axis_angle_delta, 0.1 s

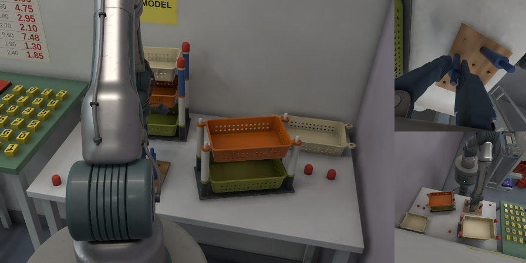R 474 257 71, 0 0 -100, -91 -42 0, 19. Base. Camera -328 -318 849, 73 35 -59, 45 -89 1

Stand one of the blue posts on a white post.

position: 0.0 -0.2 2.1; gripper: 1.0
